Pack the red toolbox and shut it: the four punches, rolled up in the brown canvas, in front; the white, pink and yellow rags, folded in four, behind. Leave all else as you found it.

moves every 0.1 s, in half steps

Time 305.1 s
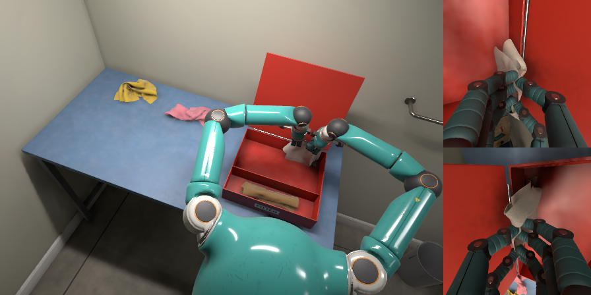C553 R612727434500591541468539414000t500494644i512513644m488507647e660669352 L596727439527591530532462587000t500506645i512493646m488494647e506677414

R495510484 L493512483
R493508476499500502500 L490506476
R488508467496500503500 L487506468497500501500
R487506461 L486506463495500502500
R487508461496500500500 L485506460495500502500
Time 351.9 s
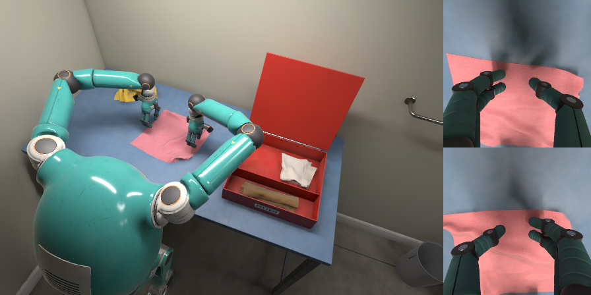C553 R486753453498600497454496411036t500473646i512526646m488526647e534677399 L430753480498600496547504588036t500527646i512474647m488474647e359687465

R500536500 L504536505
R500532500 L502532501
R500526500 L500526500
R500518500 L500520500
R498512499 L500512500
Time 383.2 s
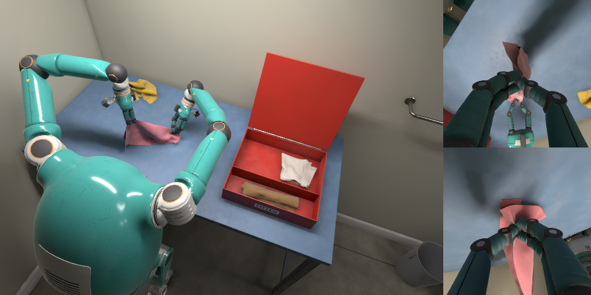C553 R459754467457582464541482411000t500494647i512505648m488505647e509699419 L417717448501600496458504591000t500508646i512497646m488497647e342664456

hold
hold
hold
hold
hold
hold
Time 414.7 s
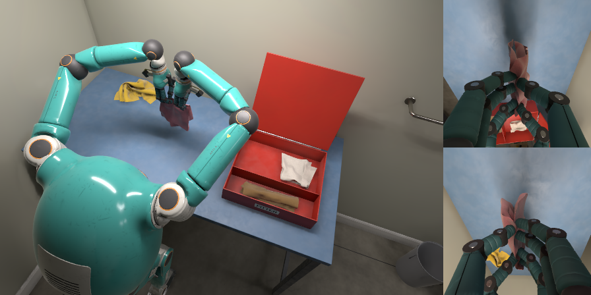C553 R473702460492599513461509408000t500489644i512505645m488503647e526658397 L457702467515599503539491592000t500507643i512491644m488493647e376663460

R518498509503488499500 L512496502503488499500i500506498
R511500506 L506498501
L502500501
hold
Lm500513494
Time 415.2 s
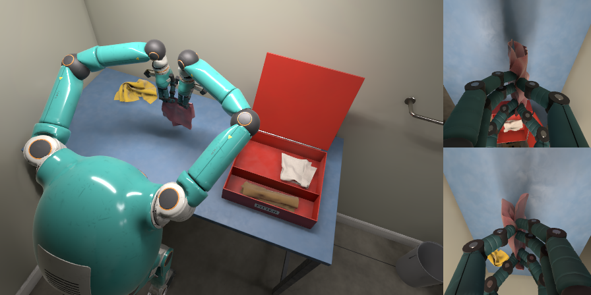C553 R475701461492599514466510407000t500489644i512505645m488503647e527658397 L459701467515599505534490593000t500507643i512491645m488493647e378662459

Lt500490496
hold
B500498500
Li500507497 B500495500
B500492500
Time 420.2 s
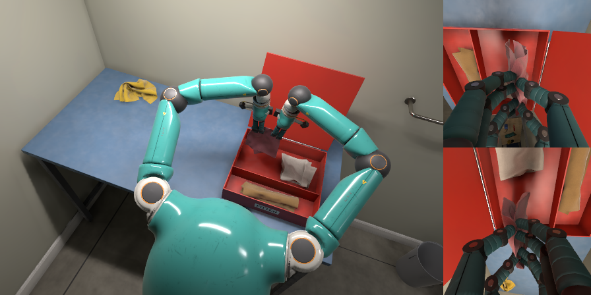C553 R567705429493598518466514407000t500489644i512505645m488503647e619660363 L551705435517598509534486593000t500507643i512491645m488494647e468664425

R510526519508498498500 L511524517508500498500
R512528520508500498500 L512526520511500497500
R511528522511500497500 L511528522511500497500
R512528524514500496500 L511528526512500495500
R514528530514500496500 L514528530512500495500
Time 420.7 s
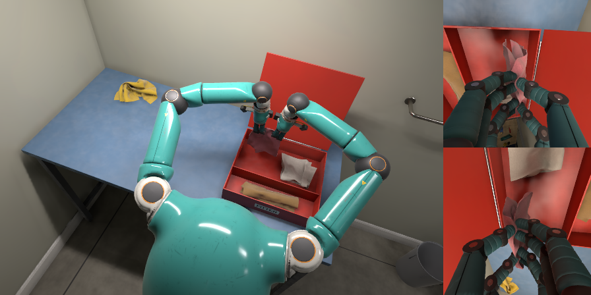C553 R571712435496596527467524409000t500489644i512505645m488503647e621664363 L554712441520596518534476591000t500507643i512491645m488494647e469668426

R514526533514500496500 L514528533513500493500
R513526534514500496500 L516526534514500494500
R514526533514500496500 L514524533514500494500
R512524529512500495500 L512524529512500495500
R508526523509500496500 L508526523508500498500
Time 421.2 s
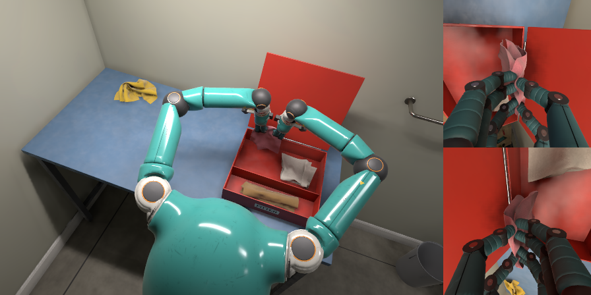C553 R575720444500593538468536412000t500489644i512505645m488503647e622668364 L558719450525592529532464587000t500507643i512491645m488494647e470672427

R505524516508500498500 L506526514505500498500
R502524508 L503524506504500497500
R502524501 L502524501
R500522500 L498522499
R500518500 L498520499
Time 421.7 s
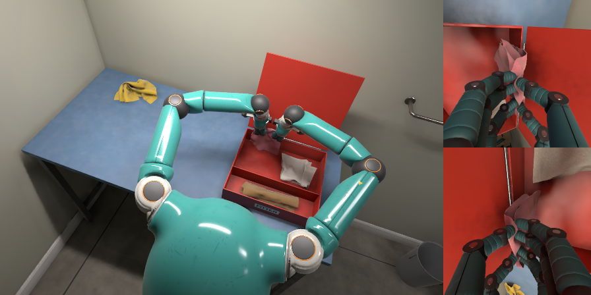C553 R575726446501591541469539413000t500489644i512505645m488503647e623671365 L559726452526591532532461586000t500507643i512491645m488494647e469675428

R501512498 L500512500
hold
R500500500
hold
hold
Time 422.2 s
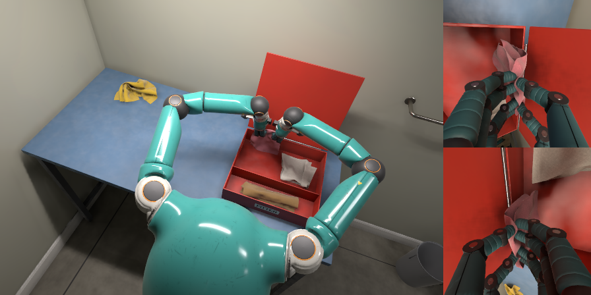C553 R575727446501591541469539414000t500489644i512505645m488503647e623672365 L559728452526591532532461586000t500507643i512491645m488494647e469676428

hold
hold
L498498499
hold
hold
hold
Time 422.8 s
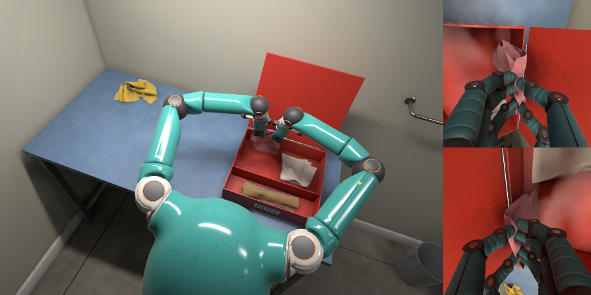C553 R575727446501591541469539413000t500489644i512505645m488503647e623672365 L559727452526591532532461586000t500507643i512491645m488494647e469676428

hold
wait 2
R497502494 L497500496500498500500
R495502488 L494502490
R493502483497502501500e501488494 L492502485
R494502481e501488494 L492502480497500501500
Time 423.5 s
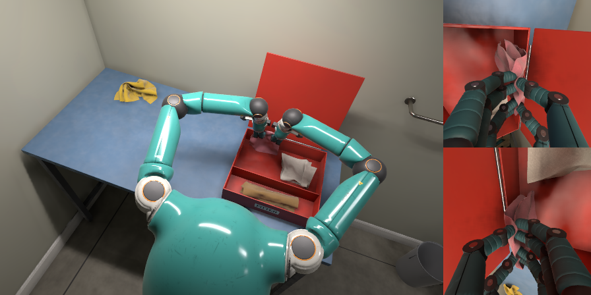C553 R574728443501592540468538413000t500489644i512505645m488503647e623671365 L558728450525591532531461587000t500507643i512491645m488494647e468676428

R492502480e506498494 L492502480
R493506478497500501500e508502493 L492506477
R492504477 L492504477497500501500
R491504475497500501500 L491504475e494494499
R491506475 L491506475497500501500e496492498
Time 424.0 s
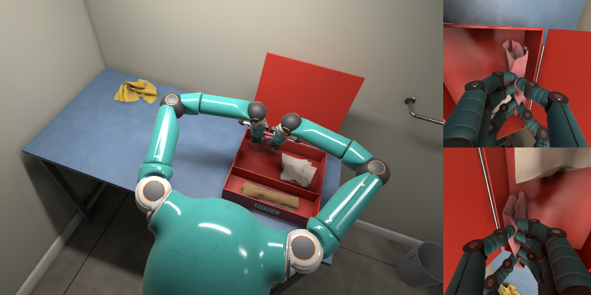C553 R572729437500592539468537413000t500489644i512505645m488503647e625670363 L555729443525592530531463588000t500507643i512491645m488494647e466675429

R491510475497500501500 L491510475496500503500
R492514473495500502500 L489514474496500503500
R492514473495500502500 L489512474495500502500
R490518472495500502500 L490516472495500502500
R490520472495500502500 L490520472495500502500
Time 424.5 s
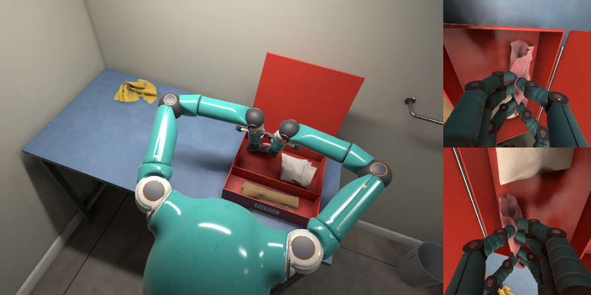C553 R569733430499594535467533411000t500489644i512505645m488503647e626670361 L553733436523594526532467589000t500507643i512491645m488494647e465676429

R491522475495500502500 L491522475495500502500
R492524477495500502500 L492524477495500502500
R492526477495500502500 L492526477495500502500
R492524480494500503500 L492526480494500503500
R494526481494500503500 L494526481494500503500
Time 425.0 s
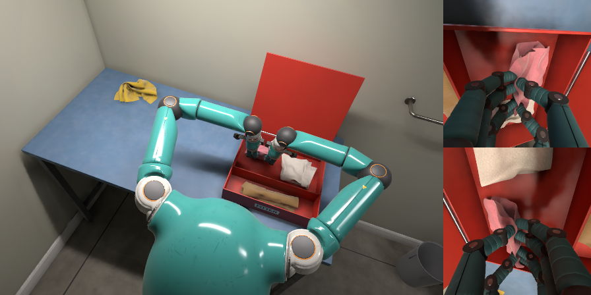C553 R567739424497595530467527410000t500489644i512505645m488503647e627673361 L551740430521595521532473591000t500507643i512491645m488494647e464679429

R495528484495500502500 L493526483495500502500
R494528486495500502500 L494528486495500502500
R493528487495500502500 L495528488495500502500
R497528489495500502500 L495528488
R498526490 L496526491497500501500
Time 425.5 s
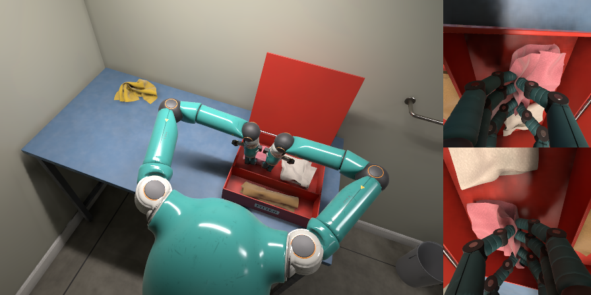C553 R565747420496597526466523409000t500489644i512505645m488503647e628677362 L549747426520596517533477592000t500507643i512491645m488494647e464683430

R498524492 L498524492
R497524494 L498524495
R498522495e499502502 L498522495
R499520497 L497518496
R499516497 L499516497
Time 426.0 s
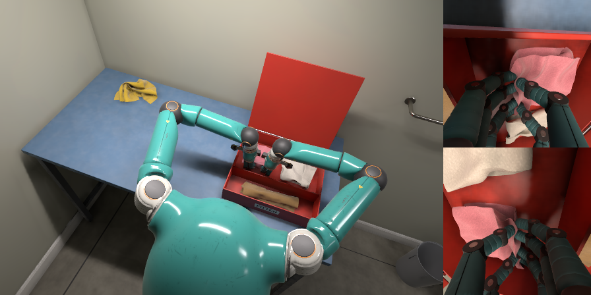C553 R565753418496597526466523409000t500489644i512505645m488503647e628679363 L549753424520597517532477592000t500507643i512491645m488494647e465686430

R499514497 L499516497
R500508500
hold
R500500500 L500500500
hold
R500500500499500502500
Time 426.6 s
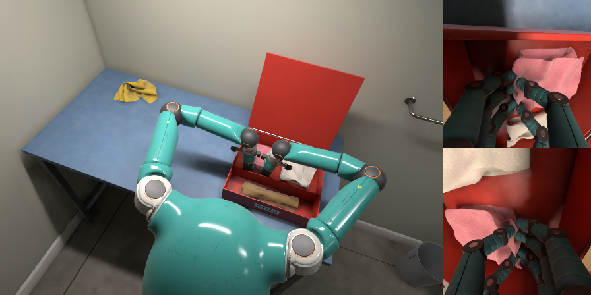C553 R565755418496597525466523409000t500489644i512505645m488503647e627680363 L549754424520597517533477592000t500507643i512491645m488494647e465687430

R503500499494498503500 L498502499494502503500
R503500499486498504500 L498502499486502506500e503498499
R501500498484500505500 L498502499484500505500
R499500497484500505500 L499500497484500505500
R499502497484500505500 L499502497483500507500
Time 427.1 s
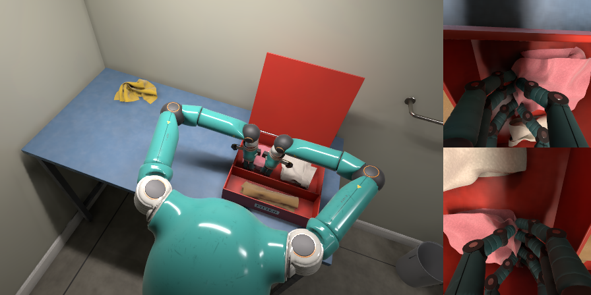C553 R565755417491599513466510406000t500489644i512505645m488503647e627680364 L548755423516599504534491594000t500507643i512491645m488494647e465688430

R500500500486500506500 L500500500486500506500
R500500500491500504500 L500500500492500502500
L498500499497500501500
hold
hold
hold
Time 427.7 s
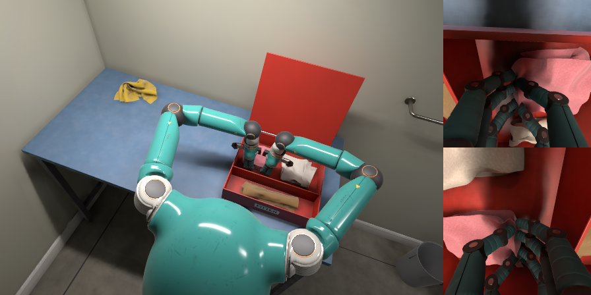C553 R565755417489599508466504406000t500489644i512505645m488503647e626681365 L548755423514599499534496594000t500507643i512491645m488494647e466689430

R500500500497500501500t500512495m500488494 L500500500497500501500
R500500500495500502500t500506497i500500499m500496496 L502498501496502503500t500497498i500502499m500505496
R502502501495500502500t500494500i500511501m500511499 L502498501495502502500t500510501i500491501m500491499
R502500501495500502500t500486502i500518502m500521500 L502498501495500502500t500518503i500485502m500482500
R499500502495502502500t500483502i500518502m500522501 L499500502495500502500t500519503i500485502m500481501
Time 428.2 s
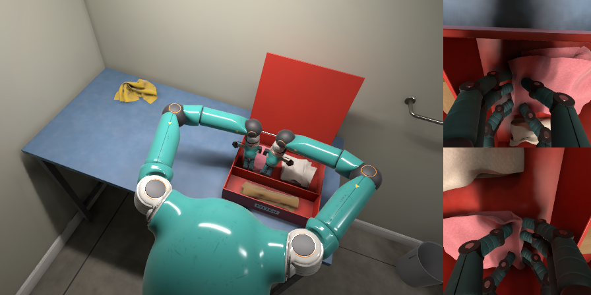C553 R565755417487599504466499406019t500481645i512518646m488516646e626682365 L548755423512599495535501594019t500519645i512481646m488483646e467689430

R499500502495500502500t500489501i500511501m500514500 L500500500495500502500t500512501m500488501
R500500500495500502500t500496500m500506500 L499500502495500502500t500505500m500495500
R502498501495500502500 L502500501496500503500t500501500
R500500500495500502500 L502500501496500503500
R499500502495500502500 L501498503495500502500
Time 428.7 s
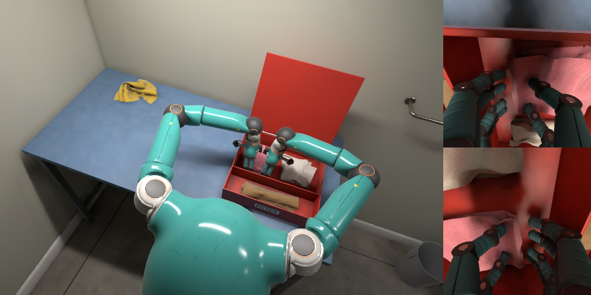C553 R565755417486599499466494406034t500474645i512525647m488525647e625683366 L548755423510599490535506594034t500526646i512475647m488475647e468690430

R499500502495500502500 L499498502495500502500
L500500500495500502500
R502500501497500501500
hold
hold
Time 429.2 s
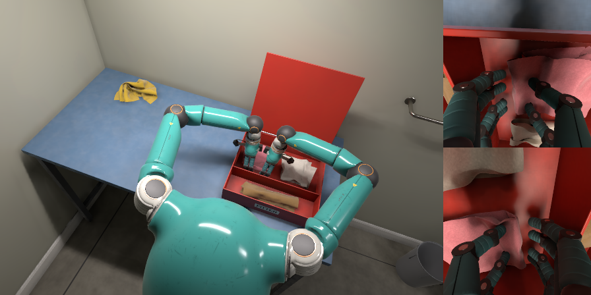C553 R565754417485599496466491406034t500474645i512525647m488525647e625683367 L548754423509599487535509593034t500526646i512475647m488475647e468690430

hold
R498488499 L500486500
R498474499503500499500 L499474502502498501500
R500462500 L499462502
R502456501501500498500 L499458502502500501500
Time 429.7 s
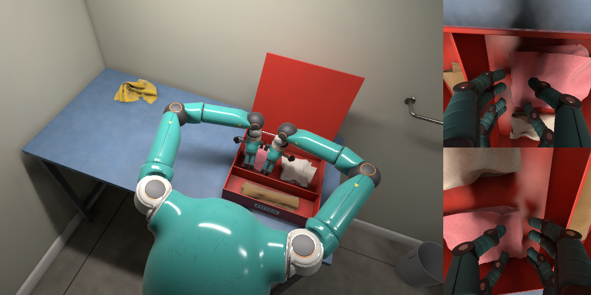C553 R565748417485599497466492406034t500474645i512525647m488525647e625681366 L548748423509599488534508594034t500526646i512475647m488475647e468688430

R505452503502500496500 L498452504504500502500
R507450504503500495500 L498450508506500501500
R509448505504500493500 L494448511508500502500
R512450507505500491500 L493450512509500505500
R518452509506500489500 L493452517511500506500
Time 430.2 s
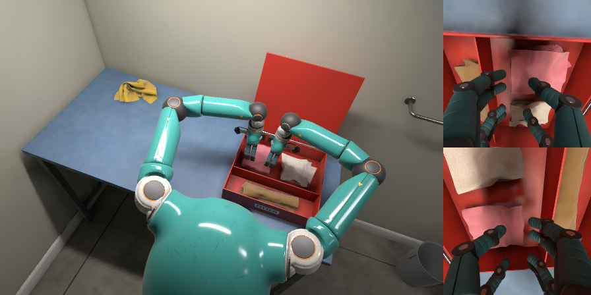C553 R567735419491600501466498406034t500474645i512525647m488525647e624674365 L547735426506600495534503594034t500526646i512475647m488475647e468679429

R519456510505500487500 L492458519512500507500
R518466509505500487500 L492466519511500506500
R512474507503500490500 L494472515509500505500
R507486504503500495500 L496486507505500503500
L499496502
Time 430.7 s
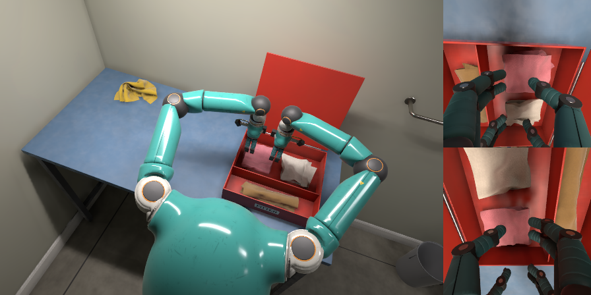C553 R571728421500600504466504406034t500474645i512525647m488525647e623668364 L545727430503600503534497594034t500526646i512475647m488475647e469673428

hold
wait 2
B500502500
B500504500
B500507500
B500510500
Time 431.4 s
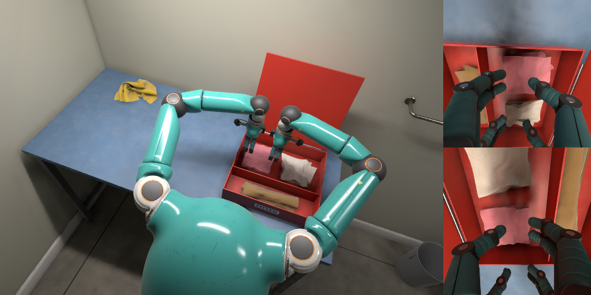C553 R570728421500600504466504406034t500474645i512525647m488525647e621668365 L544727431503600503534497594034t500526646i512475647m488475647e468674428

R500498500 B500513500
Re498492499 B500516500
B500518500
B500520500
B500523500
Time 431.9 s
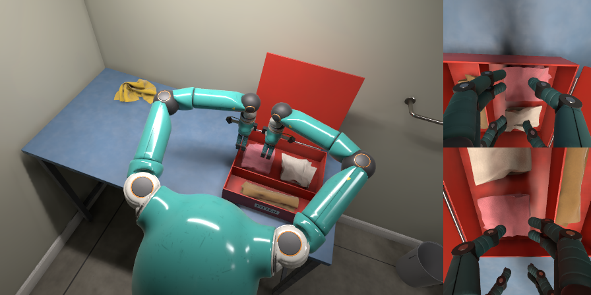C553 R561727424500600504466504406034t500474645i512525647m488525647e613667367 L536727434503600503534497594034t500526646i512475647m488475647e459674431

B500526500
L499500502 B500528500
B500529500
B500531500
B500533500
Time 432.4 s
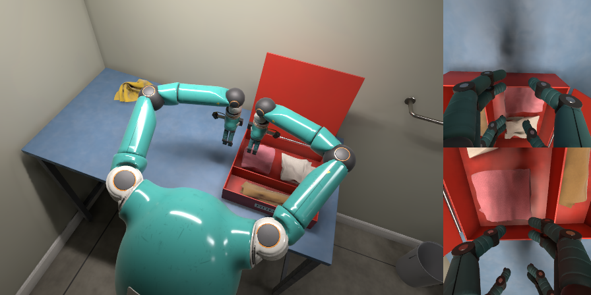C553 R547727429500600504466504406034t500474645i512525647m488525647e598667373 L521727439503600503534497594034t500526646i512475647m488475647e445674437

B500535500
B500536500
B500537500
B501538501
B501539501
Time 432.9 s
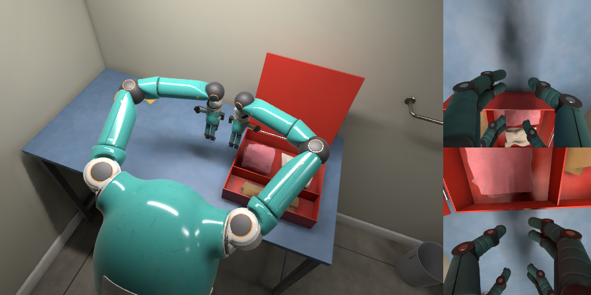C553 R528727436500600504466504406034t500474645i512525647m488525647e580667380 L503727446503600503534497594034t500526646i512475647m488475647e426674444

B500539500
B500540500
B500539500
B500540500
L500500500 B500539500
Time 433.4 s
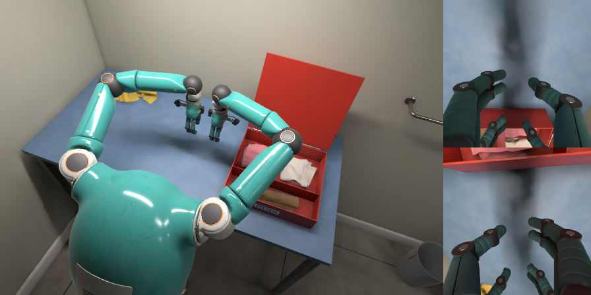C553 R508727444500600504466504406034t500474645i512525647m488525647e559667387 L482727454503600503534497594034t500526646i512475647m488475647e406674451

B500539500
B500538500
B500537500
B500535500
B500534500
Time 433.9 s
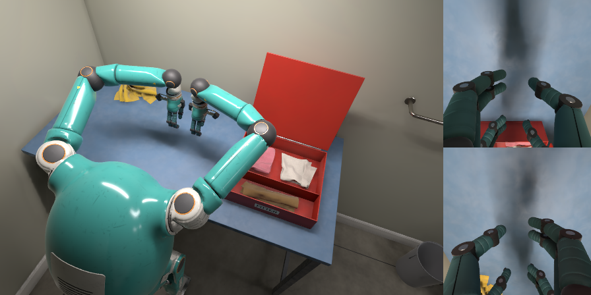C553 R488727451500600504466504406034t500474645i512525647m488525647e540667394 L463727461503600503534497594034t500526646i512475647m488475647e387674458

B500533500
B500531500
B500530500
B500528500
B500525500
